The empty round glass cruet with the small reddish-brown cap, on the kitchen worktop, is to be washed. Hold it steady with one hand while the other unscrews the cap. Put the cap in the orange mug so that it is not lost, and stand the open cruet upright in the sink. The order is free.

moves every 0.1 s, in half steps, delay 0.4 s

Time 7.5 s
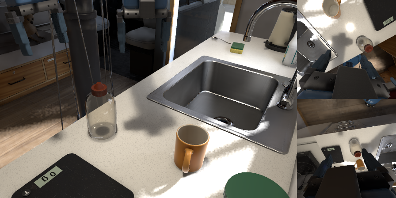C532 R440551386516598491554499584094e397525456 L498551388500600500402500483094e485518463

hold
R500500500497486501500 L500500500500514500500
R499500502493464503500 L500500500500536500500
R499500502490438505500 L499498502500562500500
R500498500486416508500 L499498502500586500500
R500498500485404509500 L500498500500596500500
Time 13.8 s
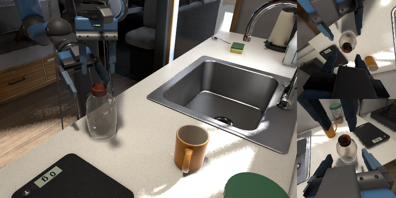C532 R464584391554550432421500438094e385571493 L470566383500599483597505524058e471543465

R512512484 L498520499514500500500
R506508490500500500476 L499528497517500499500
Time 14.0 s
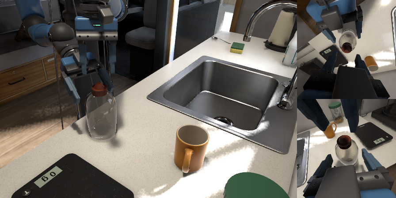C532 R466587387554550432421500438094e387570490 L470566383500599483597505524058e471543465

R503504495 L497534498517500499500
L498534499514500500500
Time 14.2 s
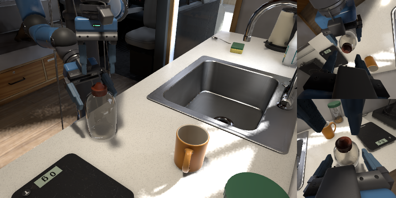C532 R469589384554550432421500438094e389568487 L470566383500599484597504524058e471543465

L500530500509500501500
L500524500
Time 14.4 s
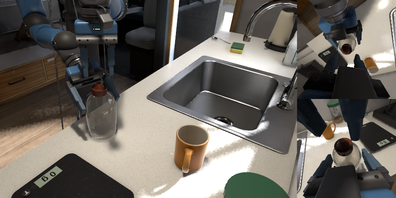C532 R471591382554550432421500438094e391567485 L470568383500599489597503525052e471540464

L499518502
L499510502500500500500
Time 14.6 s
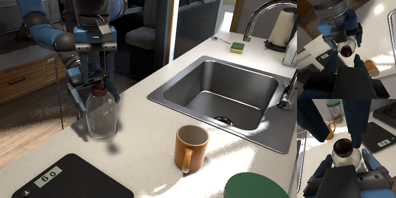C532 R471591381554550432421500438094e391567485 L470572383500600496597501525052e471538462

L500504500
hold
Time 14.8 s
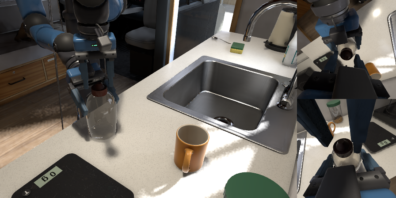C532 R471591381554550432421500438086e391567485 L470576383500600500597500525052e471536461

hold
L500498500500500500475
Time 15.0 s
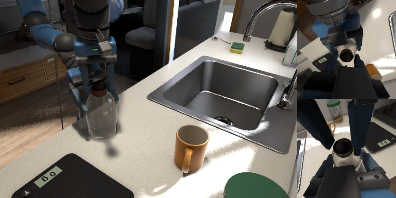C532 R471591381554550432421500438086e391567485 L470578383500600500597500525052e471537461

hold
hold
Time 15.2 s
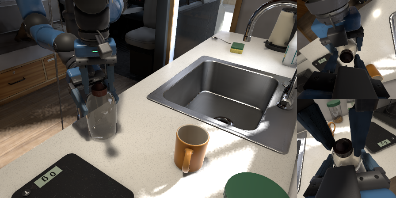C532 R471591381554550432421500438086e391567485 L470578383500600500597500525052e471537461

hold
L499500502
hold
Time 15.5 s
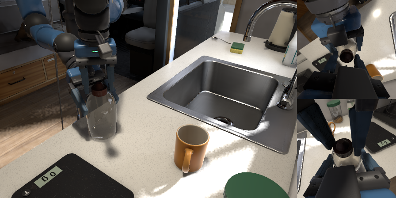C532 R471591381554550432421500438086e391567485 L470578383500600500597500525052e471537461

hold
hold
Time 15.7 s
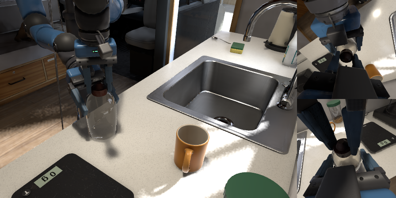C532 R471591381554550432421500438086e391567485 L470578383500600500597500525041e471536461

L499500502500478500500
L499500502500452500500
L497500501500422500500
L498500499500396500500
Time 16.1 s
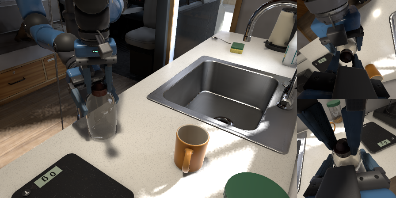C532 R471591381554550432421500438086e391567485 L470578383500600500597500525040e471537461

L498500499500386500500
L500500500500388500500
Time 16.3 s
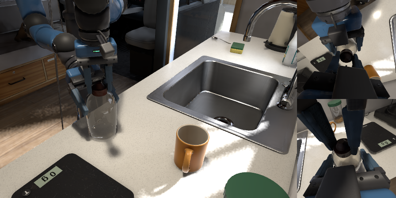C532 R471591381555550433423500436086e391567485 L470578383500600500594500533040e471537461

L499500502500392500500
L499500502500392500500
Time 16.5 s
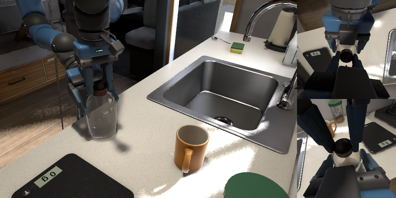C532 R471591381556550433423500436086e391567484 L470578383500600500585500552040e471537461

L497500501500392500500
L498500499500392500500
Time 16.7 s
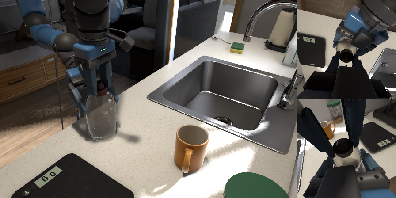C532 R471591381554550432422500438086e391567485 L470578383500600500556500583040e471536461

L498500499500392500500
L498500499499392502500
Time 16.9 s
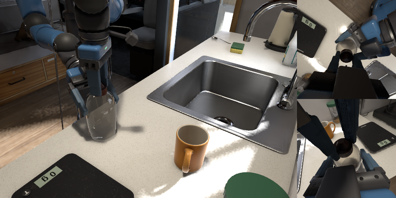C532 R471591381554550432421500438086e391567485 L470578383500600500508500600040e471537461

L498500499499392502500
L498500499500392500500
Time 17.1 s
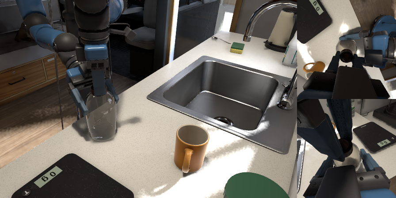C532 R471591381554550432421500438086e391567485 L470578383500600500467500595040e471537461

L498500499500392500500
L498500499500392500500
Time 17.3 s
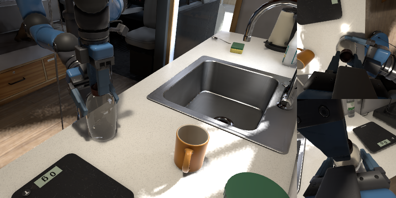C532 R471591381554550432421500438086e391567485 L470578383500600500432500574040e471536461

L499500497500392500500
L501500498500392500500
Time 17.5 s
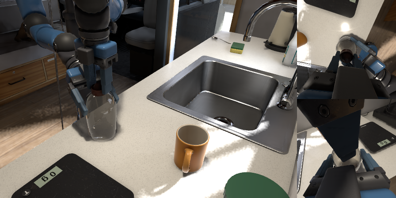C532 R471591381553550432421500438086e391567485 L470578383500600500409500541040e471537461

L501500498498392499500
L500500500498392499500
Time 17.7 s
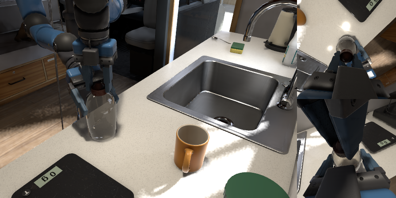C532 R471591381554550432421500438086e391567485 L470578383500600500401500511040e471536461

L500500500500392500500
L500500500500392500500
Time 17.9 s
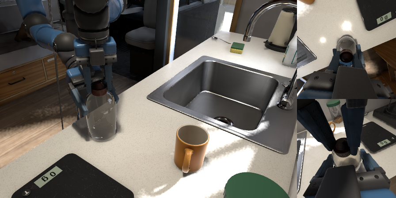C532 R471591381553550432421500438086e391567484 L470578383500600501408500462040e471536461

L501500498500392500500
L500500500500392500500
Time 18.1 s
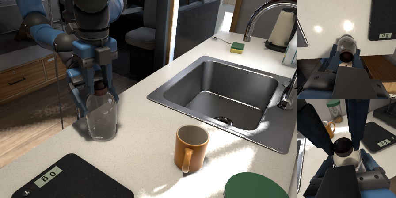C532 R471591381554550432421500438086e391567484 L470578383500600500431500428040e471536461

L500500500500392500500
L500500500500400500500
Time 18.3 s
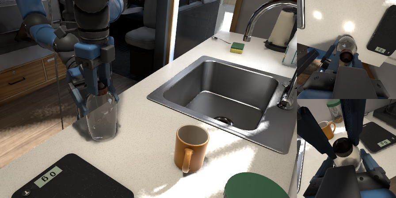C532 R471591381554550432421500438086e391567485 L470578383500600500465500406040e471536461

L500496500500438500500
L502490501500478500500
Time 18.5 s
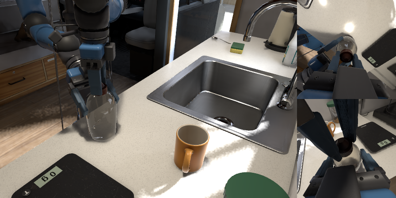C532 R471591381554550432421500438086e391567485 L470578383500600500505500400040e471536461

L502488501
L499492502
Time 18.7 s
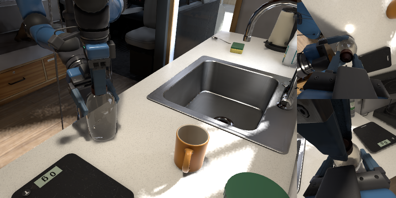C532 R471591381554550432421500438086e391567485 L470578383500600500544500410040e471536461

L499494502
hold
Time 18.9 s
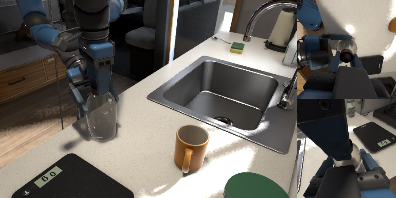C532 R471591381554550432421500438086e391567485 L470577383500600500559500419040e471536461

hold
L500500500
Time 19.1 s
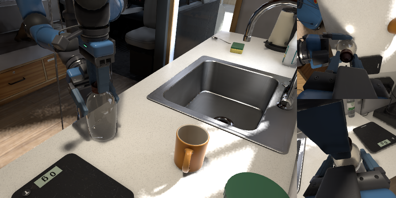C532 R471591381554550432421500438086e391567485 L470576383500600500560500420040e471536460

hold
L500494500
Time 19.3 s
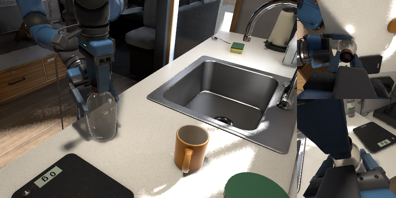C532 R471591381554550432421500438086e391567485 L470576383500600500559500420040e471536460

R499498502500500500510 L503488499498502499500
L510482495497506498500
L523480491495510497500
L538480484490514496500
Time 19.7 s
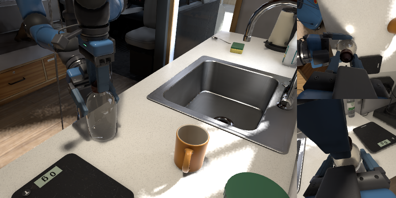C532 R471591381554550432421500438086e391567485 L470576383500600500559500420040e471536460

L552482478487520494500
L562488473484526492500
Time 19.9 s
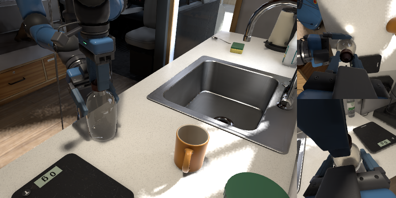C532 R471591381554550432421500438086e391567485 L470574382500600499558499419040e471536460

L565492468482528491500
R497498505 L567500469483528489500
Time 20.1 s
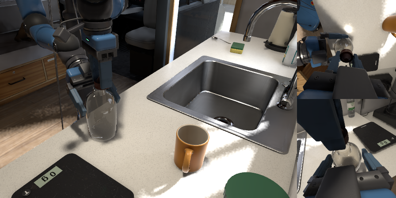C532 R471591381554550432421500438094e391567485 L473572381501600497555497416040e472535460

R491494511 L567506469483528489500
R482488522 L569514470484528488500
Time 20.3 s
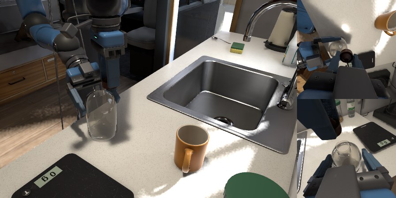C532 R471591381554550432421500438094e391567485 L480570378503600491547491412040e474535460

R475484532 L569516470484526488500
R467480538 L566518471485526486500
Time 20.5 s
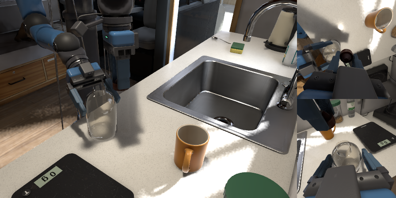C532 R471591381554550432421500438094e391567485 L487570375505599484537483409040e477535460

R456476541 L566520471484526485500
R444476540 L566518471484526485500
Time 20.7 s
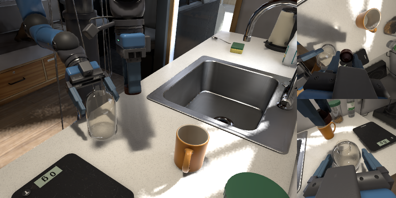C532 R470590383554550432421500438094e390568486 L494571371507597478526477406040e480535461

R438476539 L566518471485526483500
R432474537 L567518469486526482500
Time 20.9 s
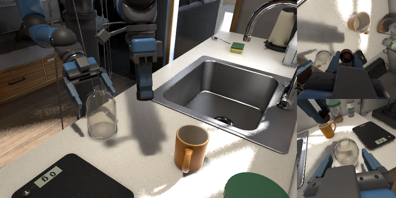C532 R467588387554550432421500438094e388569489 L502573368509595472515470406040e483536461

R428474535 L566518471486524482500
R433476531 L559516473486522484500
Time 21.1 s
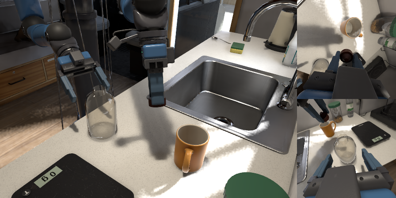C532 R461586391554550432421500438094e384572493 L509575364512593465504464407040e486536462

R444480526 L550512477488518485500
R459486519 L535508482493512489500
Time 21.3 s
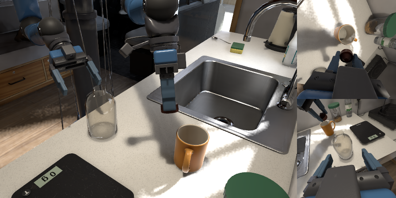C532 R454583396554550432421500438094e380574498 L517577361514590459492460409040e489536462

R474492512 L523506491495508492500
R488496504 L510502495
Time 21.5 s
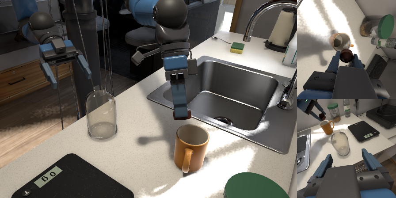C532 R446580399554550432421500438094e375575503 L524579358516587453481456412040e492535462

hold
hold
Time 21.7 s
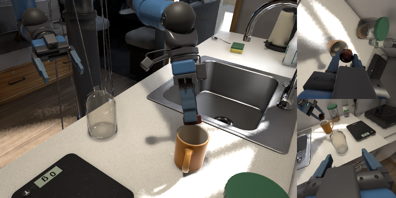C532 R442579402554550432422500438094e372576507 L528580356516585449475454415040e495533462

hold
L499502502
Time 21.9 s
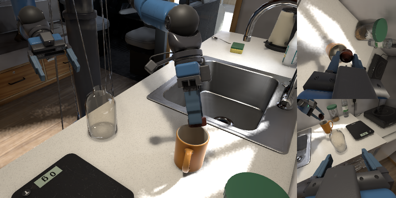C532 R438578403554550432422500438094e371576509 L531581355518583447470453417040e496532462

L499508502
L500518500
L499524497
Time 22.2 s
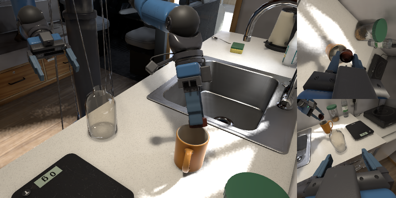C532 R438577403554550432421500438094e371576509 L531581354518583447470453417040e496532462

L499526497
L500526500
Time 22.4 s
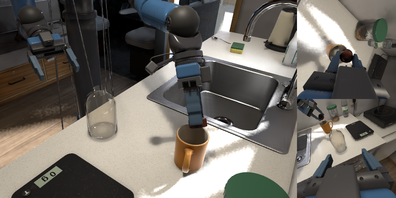C532 R438577403554550432421500438094e371576509 L531582355517583447470453417040e496532462

L500520500
L500512500500500500510
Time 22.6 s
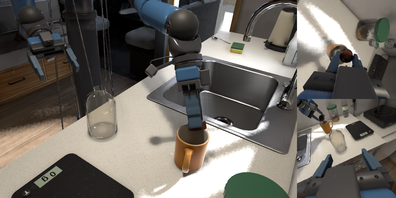C532 R438577403554550432421500438094e371576509 L531584354517583447470453417040e496532462

L500504500500500500506
L500502500
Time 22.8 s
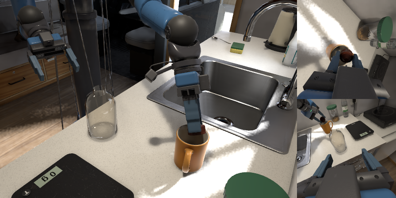C532 R438577403554550432421500438094e371576509 L531587354517583447470453417040e496531461

L500502500
hold
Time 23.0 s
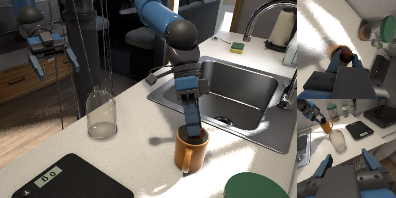C532 R438577403554550432421500438094e371576509 L531590354517583447470453417040e496530461

hold
hold
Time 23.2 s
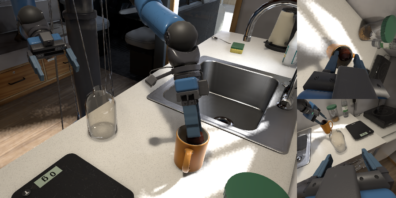C532 R438577403554550432421500438094e371576509 L531590354517583447470453417049e497530460

hold
L499494502
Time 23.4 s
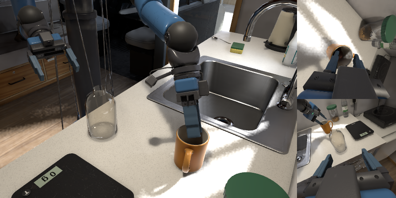C532 R438577403554550432421500438094e371576509 L531590354517583447470453417046e497529460

L497486505
L496474510500502500500
L493464512500502500516
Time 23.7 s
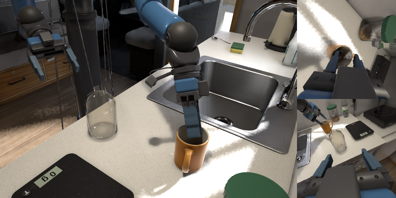C532 R438577403554550432421500438094e371576509 L531590354517583447470453417046e497529460

L485460516502506497500
L474460519503514492500
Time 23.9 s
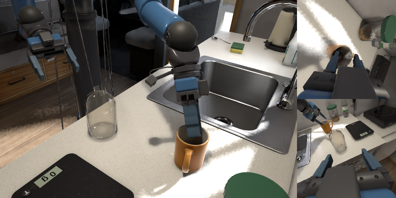C532 R438577403554550432421500438094e371576509 L531589354517583447470453417046e497530461

L460462522504522490500
L449466525506526490500
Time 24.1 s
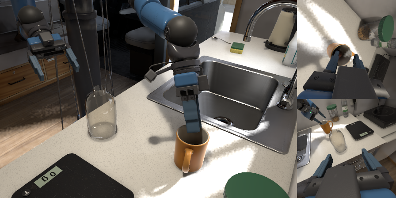C532 R438578403554550432421500438094e371576509 L531586355517583447469453417046e496533462

L445468527506528487500
L444470526507532485500
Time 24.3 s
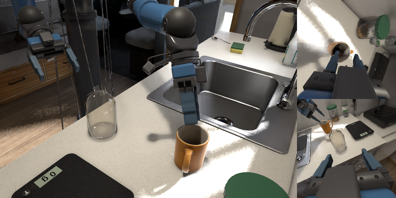C532 R438577403554550432421500438094e371576509 L529582357517583447466455418052e495536464

L442472528507532485500
L441472526506532487500
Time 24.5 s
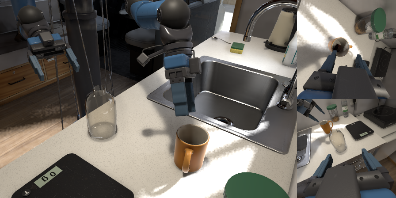C532 R438577403554550432421500438094e371576509 L525579359516583447459456420062e493540466

L441474526506534487500
L441474526507534485500
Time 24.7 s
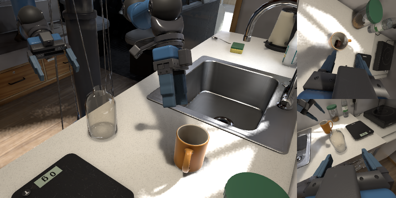C532 R438577403554550432421500438094e371576509 L517574363514584447446462425062e490543468

L442480528504532486500
L444486526504532486500
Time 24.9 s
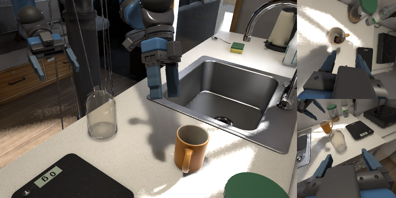C532 R438577403554550432421500438094e371576509 L513572365512584448438465430062e488546470

L442494528504532486500
L441498526504532486500
